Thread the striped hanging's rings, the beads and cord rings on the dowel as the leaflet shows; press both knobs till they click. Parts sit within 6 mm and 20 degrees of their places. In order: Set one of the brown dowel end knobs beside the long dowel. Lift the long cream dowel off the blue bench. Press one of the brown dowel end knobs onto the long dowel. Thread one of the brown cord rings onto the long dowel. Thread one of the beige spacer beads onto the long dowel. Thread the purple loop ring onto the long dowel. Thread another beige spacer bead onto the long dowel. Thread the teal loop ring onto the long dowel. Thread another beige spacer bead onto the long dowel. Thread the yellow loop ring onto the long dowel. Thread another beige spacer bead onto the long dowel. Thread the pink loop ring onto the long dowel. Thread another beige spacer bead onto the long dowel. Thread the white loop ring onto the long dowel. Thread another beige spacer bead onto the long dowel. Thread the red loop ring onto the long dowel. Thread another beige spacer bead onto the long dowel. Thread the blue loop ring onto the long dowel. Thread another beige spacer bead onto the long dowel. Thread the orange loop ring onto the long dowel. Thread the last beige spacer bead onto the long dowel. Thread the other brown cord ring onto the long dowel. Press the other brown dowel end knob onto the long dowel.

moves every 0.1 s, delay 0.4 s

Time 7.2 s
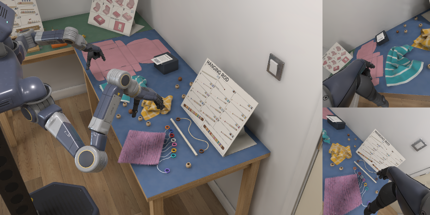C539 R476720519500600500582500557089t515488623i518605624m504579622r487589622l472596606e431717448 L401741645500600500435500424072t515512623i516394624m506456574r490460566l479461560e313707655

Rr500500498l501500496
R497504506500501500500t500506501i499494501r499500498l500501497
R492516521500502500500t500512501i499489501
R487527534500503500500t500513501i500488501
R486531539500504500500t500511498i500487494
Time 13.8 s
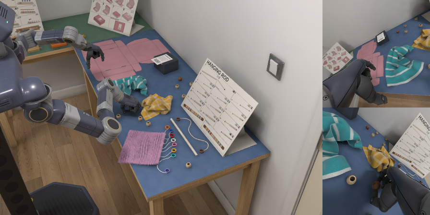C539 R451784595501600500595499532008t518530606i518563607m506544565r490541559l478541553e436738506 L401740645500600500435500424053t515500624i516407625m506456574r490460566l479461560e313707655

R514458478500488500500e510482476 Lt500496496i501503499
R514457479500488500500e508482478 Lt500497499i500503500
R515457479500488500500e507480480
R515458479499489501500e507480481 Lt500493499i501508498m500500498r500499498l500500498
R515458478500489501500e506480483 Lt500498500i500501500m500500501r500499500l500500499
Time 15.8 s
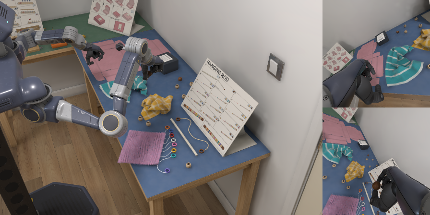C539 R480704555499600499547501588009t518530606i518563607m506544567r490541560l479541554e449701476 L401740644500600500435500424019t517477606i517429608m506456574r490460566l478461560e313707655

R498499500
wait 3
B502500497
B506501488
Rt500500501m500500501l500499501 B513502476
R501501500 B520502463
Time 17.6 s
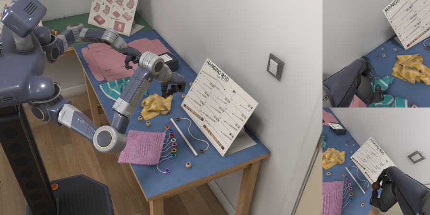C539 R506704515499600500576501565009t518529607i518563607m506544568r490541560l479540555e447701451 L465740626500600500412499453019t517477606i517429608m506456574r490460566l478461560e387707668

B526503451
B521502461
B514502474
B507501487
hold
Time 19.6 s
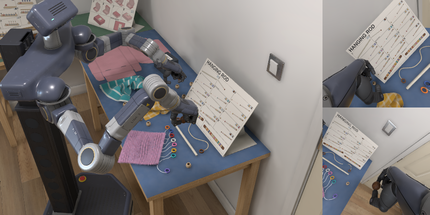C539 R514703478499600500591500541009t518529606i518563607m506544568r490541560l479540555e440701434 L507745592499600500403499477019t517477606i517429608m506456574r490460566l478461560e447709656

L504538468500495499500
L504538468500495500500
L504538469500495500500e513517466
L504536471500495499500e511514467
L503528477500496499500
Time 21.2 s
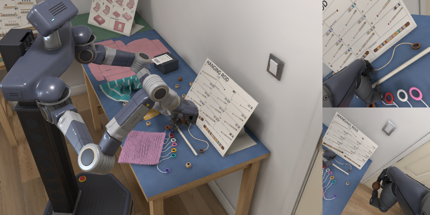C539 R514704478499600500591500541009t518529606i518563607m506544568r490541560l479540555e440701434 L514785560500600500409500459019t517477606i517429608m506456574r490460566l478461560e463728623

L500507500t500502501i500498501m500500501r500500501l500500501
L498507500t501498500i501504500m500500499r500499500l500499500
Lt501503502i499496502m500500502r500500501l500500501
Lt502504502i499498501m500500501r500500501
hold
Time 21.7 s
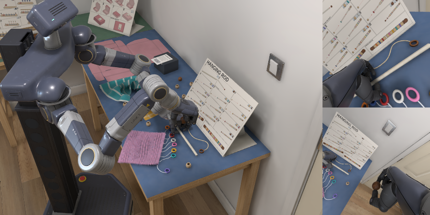C539 R513703478499600500591500541009t518529606i518563607m506544568r490541560l479540555e440701434 L514790558500600500409500459010t516471605i518436606m506457573r490460565l479461559e463730621

hold
Lt503503501
Lt502496500i501505500
Lt501496500
hold
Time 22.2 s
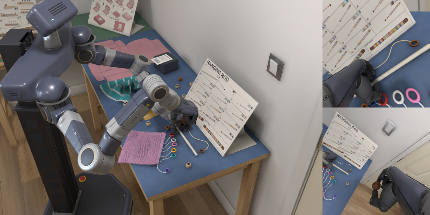C539 R514704478499600500591500541009t518529606i518563607m506544568r490541560l479540555e440701434 L515790558500600499409499459014t516473606i517433608m506457574r490460566l478461560e463730621

Lt501496500i500505500
Li500505500
Lt501497500i500505500
Lt502497500i501505500
Lt502496500i501505500
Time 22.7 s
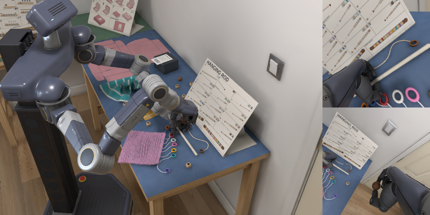C539 R513703478499600500591500541009t518529606i518563607m506544568r490541560l479540555e440701434 L514790558499600499409499459010t516471606i518437608m506457574r490460566l478461560e463730621

Lt502496501i501505500
Lt501501500i500501499
Lt501499499i500502499m500500498r500500498l501500498
Lt501498498i500503498m500500497r500500497
Lt501497499m500500497l501500497
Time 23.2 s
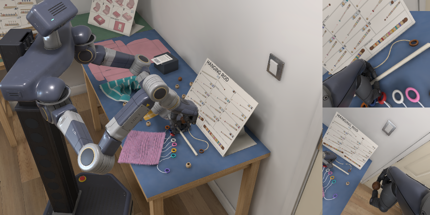C539 R514704478499600500591500541009t518529606i518563607m506544568r490541560l479540555e440701434 L514791558500600500409500459001t517466606i519444608m506457574r490460566l478461560e463730621

Lm500500497r500500497
L498503500m500500497r500500497l501500497
hold
Lm500500497r500500497l500500498
hold
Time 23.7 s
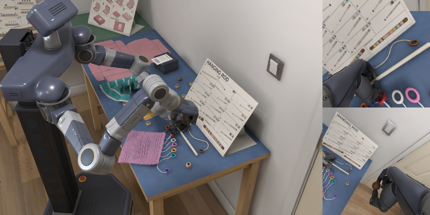C539 R514704478499600500591500541009t518529606i518563607m506544568r490541560l479540555e440701434 L514791558501600500409501459000t517465605i519444607m506457571r490460563l479461557e463730621

L498499500t500495498i501507498m500500497r500499498l500499499e502496499
L498493500t501490495i502512494m500499498l500499499
L499487500t502488494i503513493m500499498r500499498l500499498
L499483501t502487493i503514492m500499498
L499484501m500499498l500499498
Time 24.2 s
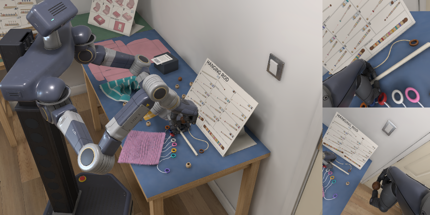C539 R513703478499600500591500541009t518529606i518563607m506544568r490541560l479540555e440701434 L514791558501600500409501459000t517465605i519444607m506456567r490460560l479461554e463730621

L499488501r499499499
L499493501t502486493m500500499l500499499
L500497501
Lr500499499
L499499500
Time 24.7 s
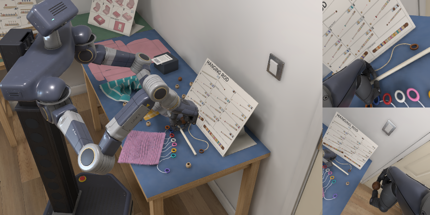C539 R514703478499600500591500541009t518529606i518563607m506544568r490541560l479540555e440701434 L514784558500600500409500459000t517465606i519446608m506455564r490459557l478459552e464727622

hold
hold
R499501503500499500500 L499499499499500500500
R500506513500493499500 L499494491493501499500
R501512523500487499500 L498488481486503498500e497502506
R500512522500488499500 L498486478482504497500e495504509
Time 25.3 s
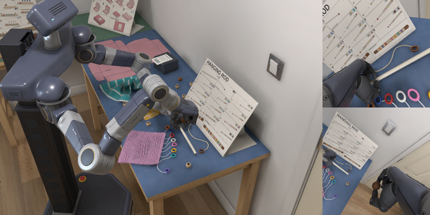C539 R514704478499600500591500541009t518529606i518563607m506544568r490541560l479540555e440701434 L514783558500600500409500459000t517465606i519446608m506455563r490458556l478458551e464727622

R500508516500492499500 L498485477482504497500e493507509
R499504509500495500500 L498486477482504498500e492509507
L498486476482504498500e491509506
R499500501501500500500 L498486476482504497500e491511505
L498486476482504497500e491512504
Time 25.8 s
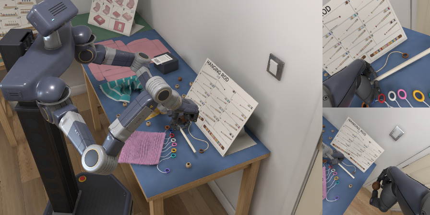C539 R514708485501600500584499554009t518529606i518563607m506544568r490541560l479540555e442705437 L514778549503598480407496464000t517465606i519446608m506455563r490458556l478458551e462729625

R499499500 L498487477482504498500e490513502
L498487476481504498500e490512501
L498488476481503497500e490513499
L499489476482503497500
L499492476482504497500
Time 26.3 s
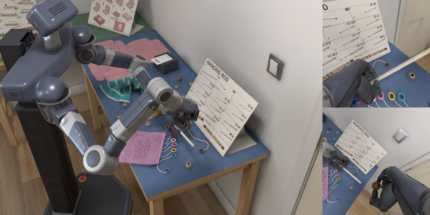C539 R514709487500600501582499557009t518529606i518563607m506544568r490541560l479540555e443705437 L514770534505586448404490474000t517465606i519446608m506455563r490458556l478458551e457735627

L498495476482504497500
L498497476482504498500
L499498475482504498500
L499499475482503497500e492513488
L498499475482503497500e493512486
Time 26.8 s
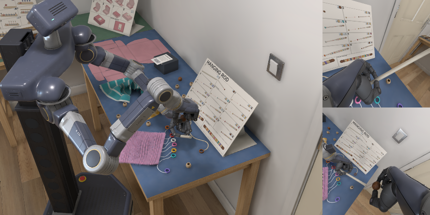C539 R514709487500600501582499557009t518529606i518563607m506544568r490541560l479540555e443705437 L514764520504563422402487485000t517465606i519446608m506455563r490458556l478458551e451743625

L498499475482504497500
L499499475482504498500
L499500475482504498500t501487493i503514490r500499499
L499499475482503497500
L499499476483503497500
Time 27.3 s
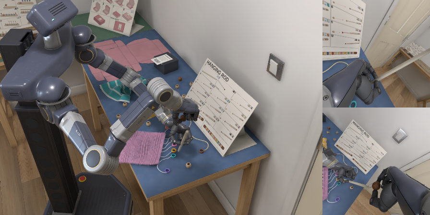C539 R514709487500600501582499557009t518529606i518563607m506544568r490541560l479540555e443705437 L514762505500534406401489496000t517465606i519446608m506455563r490458556l478458551e447750618

L498500478484503498500
L499499483488502499500
L499499489492501499500
hold
L498499500499500500500
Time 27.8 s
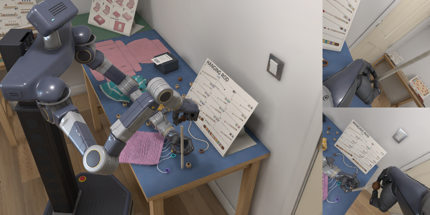C539 R514709487500600501582499557009t518529606i518563607m506544568r490541560l479540555e443705437 L514761491494502400400495506000t516465606i519446608m506455563r490457556l478458551e447753605

hold
hold
hold
R499505501499500500500 L500502500502500502500
R499510501 L500504499504500504500
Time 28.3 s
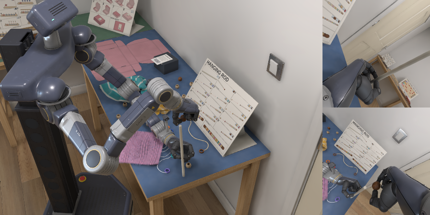C539 R514709487500600501582499557009t518529606i518563607m506544568r490541560l479540555e443705437 L513761486492492401400497508000t516465606i519446608m506455563r490457556l478458551e447753601

R498511502 L500504500503500504500
R499509501 L499504500502501503500
R499506501
R499503501 L499502501
R499501501
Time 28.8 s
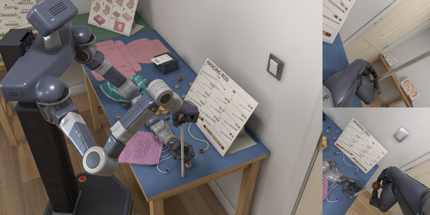C539 R514712487500600500582500557009t518529606i518563607m506544568r490541560l479540555e442708437 L514762486493496400401492508000t516465606i519446608m506455563r490457556l478458551e448752602

hold
hold
hold
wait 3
R499499502
hold
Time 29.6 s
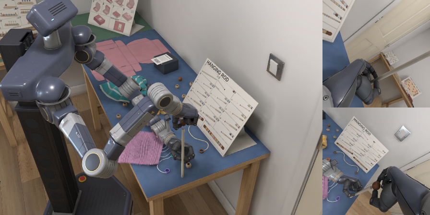C539 R514714487500600500582499557009t518529606i518563607m506544568r490541560l479540555e441709437 L514763486492496400401490508000t516465606i519446608m506455563r490457556l478458551e449751602

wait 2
R500503503499500499500
R500507504
R500509503
R500509501
R499510500
R499509500 Lt503487494
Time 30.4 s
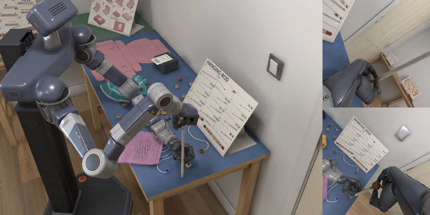C539 R514716488501600500582499557009t518529606i518563607m506544568r490541560l479540555e441710437 L514763486492496400401490508000t516465606i519446608m506455563r490457556l478458551e449751602

R499507501
R499505501
R499503501t500501501i501497499
Rt500501500i500498500
Rt500502500
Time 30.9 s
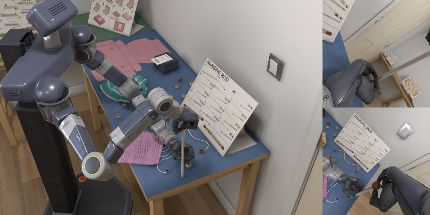C539 R514721488501600500582499557009t518529605i518562607m506544568r490541560l479540555e440714437 L514763486492496400401490508000t516465606i519446608m506455563r490457556l478458551e449751602

Rt500503500i500499501m500499506r500499506l500499505
Rt500504501i500496501
Rt500493502i499509501
hold
Rt499493501
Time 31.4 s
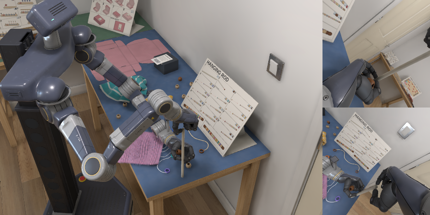C539 R514722488501600500582499557005t518532606i518560607m506544569r490541562l479539556e440714437 L514763486492496400401490508000t517465606i519446608m506455563r490457556l478458551e449751602

Rt499498499
hold
Rt500500499
R499497501
R498490502e503490499
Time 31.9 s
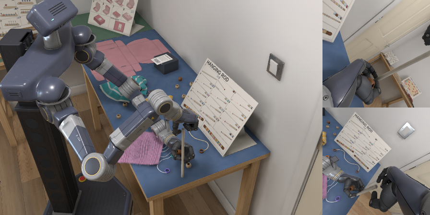C539 R514722488501600500582499557015t517526607i517568608m506543574r490540566l478539560e440714437 L514763486492496400401490508000t517465606i519446608m506455563r490457556l478458551e449751602

R497484503499500500500
R496482503
R497485503
R498492502
hold
hold
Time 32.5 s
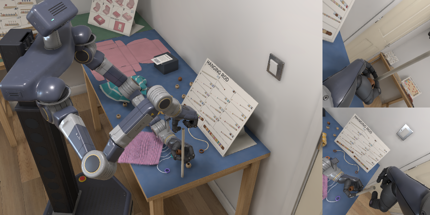C539 R514716488501600499582500557015t517526606i517568608m506543574r490540566l478539560e441710437 L514763486492496400401490508000t517465606i519446608m506455563r490457556l478458551e449751602

R500500500500500501500t500502500i500497500
R501501500t501505500i501495500
R501501500i501495500
Ri500495500
R499500501t500502500i500495500
Ri501495500
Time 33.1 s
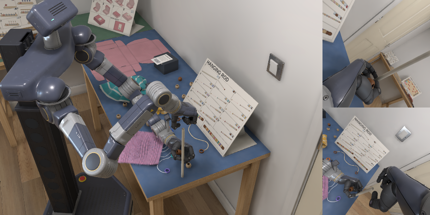C539 R514715488500600499582500557014t517526606i517567608m506543574r490540566l478539560e442709437 L514763486492496400401490508000t517465606i519446608m506455563r490457556l478458551e449751602

R499501501t500502500i501494500
R499502501t500503500i501494500
R499502501t500504500i500495500
R499503501t500504500i501495499
R499505501t500504500
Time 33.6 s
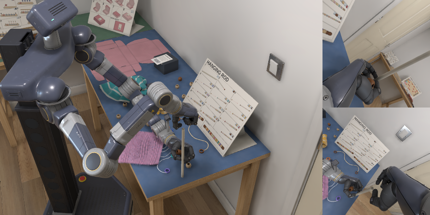C539 R514715488500600499582500557005t518531607i518559608m506543574r490540566l478539560e442709437 L514763486492496400401490508000t517465606i519446608m506455563r490457556l478458551e449751602

R499506501
R499507500t500503500i500499500
R499508500t500504500
R499508501t500504499
R499508501t500503498i500497499
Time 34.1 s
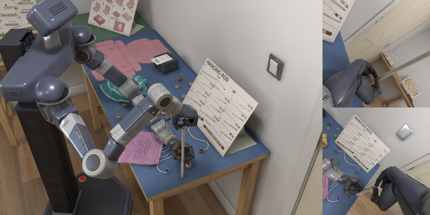C539 R514718488500600499582500557000t518537607i520552608m506543574r490540566l478539560e441711437 L514763486492496400401490508000t517465606i519446608m506455563r490457556l478458551e449751602

R499511501t500503498i500497499m500500499r500500498l501501498
R500513500m500500498
R500513499r500500497
Rm500500498l500500499
hold
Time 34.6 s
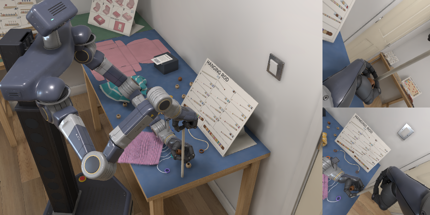C539 R514720488501600499582499557000t517539606i520550606m506543574r490540566l478539560e440713437 L514763486492496400401490508000t517465606i519446609m506455563r490457556l478458551e449751602

hold
R499517499
R499521499
R499522498
hold
hold
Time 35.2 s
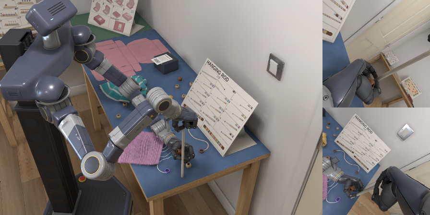C539 R514720489502600500582498557000t517538604i520550604m507543571r490540563l479540557e440714437 L514763486492496400401490508000t517464606i519445609m506455563r490457556l478458551e449751602

R500510497l500500499e499499499
R500499498t500501502i499502504l500500499e502492499
R500492499t500494503i498511504m500500502r500500501l500500501e503490499
R498487500t500487502i498519503r500500502
R497486501t500487502i498517501m500500502l500500502
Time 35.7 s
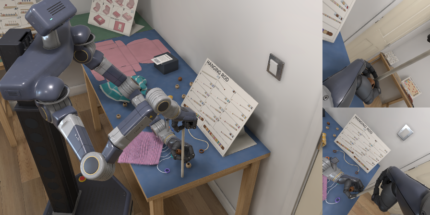C539 R514720489502600500582499557000t517538604i520550604m507543571r490540563l479540557e440713437 L514763486492496400401491508000t517464606i519445609m506455563r490457556l478458551e449751602

R498491502t500491501m500500502r500500502
R499495501t500496499l500500501
R500497501
R499498501
hold
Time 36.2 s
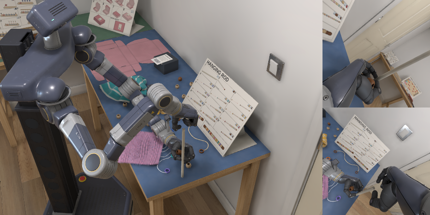C539 R514716488500600499582500557016t517525608i517569608m507543574r490540565l478539559e441709437 L514763486492496400401490508000t517464606i519445609m506455563r490457556l478458551e449752602

R499499501
hold
hold
R499507501
R498514501
R498516501
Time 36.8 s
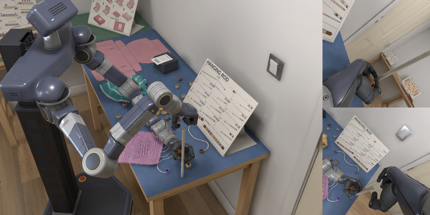C539 R514715488500600499582501557018t517524606i517570608m507543575r490540566l478539559e442709437 L514763486492496400401490508000t517464606i519445609m506455563r490457556l478458551e449751602

R499513501500500500500
R499509501
R499506500
R499503500
hold
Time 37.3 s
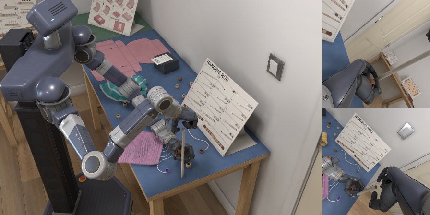C539 R514721488500600499582501557018t517524606i517570608m507543575r490540566l478539559e440713437 L514763486492496400401490508000t517464606i519445609m506455563r490457556l478458551e449751602

hold
Rt500505500i500495500 Lt502488494i503515489
hold
Ri500495500
Ri500495500
Rt500501500i501495500
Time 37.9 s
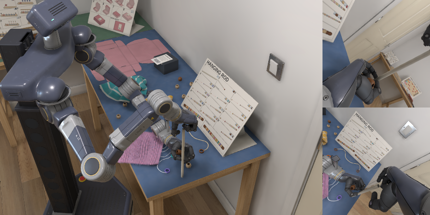C539 R514723488500600499582501557017t517524606i517569608m507543575r490540566l478539559e439714437 L514763486492496400401490508000t517465606i519445609m506455563r490457556l478458551e449751602

Rt500502500i501495500
Rt500503500i501495500
Rt500504500i500495500
Rt500504500i500495500
Rt500504500i500500499
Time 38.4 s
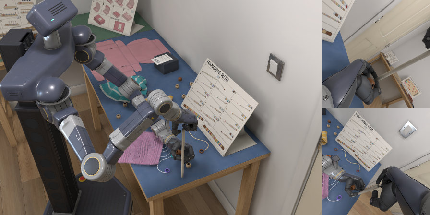C539 R514723488500600499582501557007t517529606i518561608m507543575r490540566l478539559e440714437 L514763486492496400401490508000t517465606i519446608m506455563r490457556l478458551e449751602

Rt500503500
Rt501500499i501497498m500500499
Rt501501498i501494498m500500497r500500497l501500498 L499502501
hold
Rt500503499m500500497l501500497
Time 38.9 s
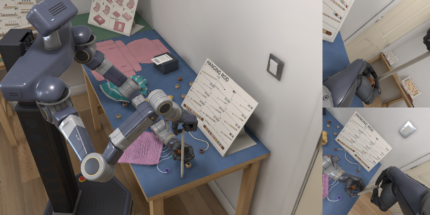C539 R514723488500600499582501557001t517534607i518558608m507543575r490540566l478539559e440714437 L514763486492496400401490508000t517465606i519446608m506455563r490457556l478458551e449751602

Rm500500497r500500497
Rm500500497l500500498
Rm500500497r500500497l500500498
Rm500500497r500500497l500500498
R499499501
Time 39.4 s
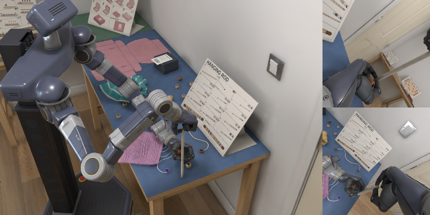C539 R514723488500600499582500557001t518534606i519556608m507543571r490540563l479540556e439714437 L513763486492496400401491508000t517465606i519446608m506455563r490457556l478458551e449752602

R499497501m500500497r499501498l500501498
R499496501
R499495501
Rt500503498m500501499r500501499l500501499
R499497501
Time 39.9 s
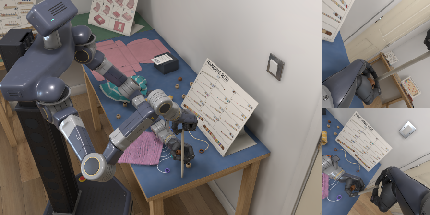C539 R513723488500600499582501557001t518534606i519556608m507543566r490540559l479540554e440714437 L514763486492496400401491508000t517465606i519446608m506455563r490457556l478458551e449752602

hold
hold
hold
Rt500502499i501497499r500501500
Rt500501500i500499500r500501500
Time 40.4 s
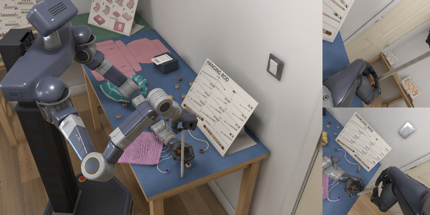C539 R513721488500600499582500557001t518534606i519556608m507544564r490542557l478541552e440713437 L514763486492496400401491508000t517465606i519446608m506455563r490457556l478458551e449752602

Rt500499500i500501500r500499500
Rt500497500i499502499r500499500
Rt500496500i499504499
Rt500495500i500505500
Rt499489500i499513500m500499504r500500502l500500502
Rt499492500i499511500m500500506r500501504l500500503
Rm500500506r500499506l500498505
Rm499500506r500500504l500499503
hold
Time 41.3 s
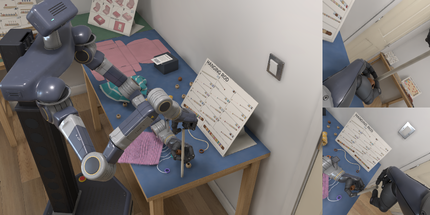C539 R513721488500600499582501557011t518527606i518563608m507544565r490541558l478541552e440713437 L514763486492496400401491508000t517465606i519446608m506455563r490457556l478458551e449751602

Rr500500502l500500502
Rm500500501
R500496501r500500502
R500493501r500500502l501500501
R499488501l501499501
